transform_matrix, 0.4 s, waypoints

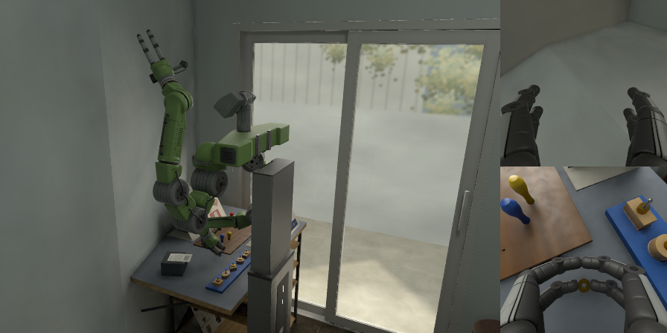R 288 -222 36, -21 -51 -83, -92 39 -1, 0, tips 18 -9 130, 18 4 130, -18 16 130, -18 -16 130. L 263 287 1101, 66 -31 68, 26 -76 -60, 126, tips 18 74 147, 18 -74 147, -18 -74 147, -18 74 147. Base. Camera -709 1454 1099, 42 -86 -28, -90 -44 2
right matrix: -0.333 -0.919 -0.211 0.288 -0.764 0.394 -0.511 -0.222 0.553 -0.009 -0.833 0.036; gripper: 0.000; thumb: 0.018 -0.009 0.130; index: 0.018 0.004 0.130; middle: -0.018 0.016 0.130; ring: -0.018 -0.016 0.130
left matrix: -0.703 0.259 0.663 0.263 -0.573 -0.758 -0.311 0.287 0.422 -0.599 0.681 1.101; gripper: 0.126; thumb: 0.018 0.074 0.147; index: 0.018 -0.074 0.147; middle: -0.018 -0.074 0.147; ring: -0.018 0.074 0.147
base: 0.000 0.000 0.000

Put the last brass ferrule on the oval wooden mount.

right matrix: -0.639 -0.641 -0.425 0.203 -0.531 0.767 -0.359 -0.137 0.556 -0.004 -0.831 0.072; thumb: 0.018 -0.007 0.129; index: 0.018 0.001 0.129; middle: -0.018 0.013 0.129; ring: -0.018 -0.012 0.129
left matrix: -0.702 0.258 0.664 0.262 -0.573 -0.758 -0.312 0.287 0.422 -0.599 0.680 1.102
